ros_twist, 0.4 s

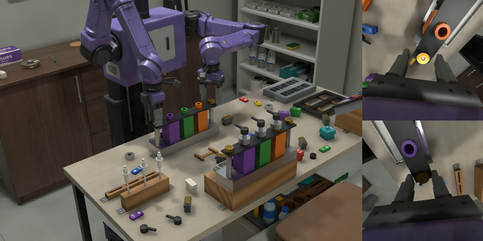R 381 -211 149, 0 0 -100, 97 -25 0, 41. L 399 54 149, 0 0 -100, -96 -28 0, 58. Base. Camera 1576 -1065 926, -68 56 -47, 65 76 -5

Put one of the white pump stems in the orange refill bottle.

right_twist: {linear: {x: 0.090, y: -0.063, z: 0.063}, angular: {x: 0.00, y: 0.00, z: 0.95}}
right_gripper: {position: 0.041}
left_twist: {linear: {x: 0.013, y: 0.134, z: 0.041}, angular: {x: 0.00, y: 0.00, z: 0.83}}
left_gripper: {position: 0.058}
cmd_vel: {linear: {x: 0.000, y: 0.000}, angular: {z: 0.000}}
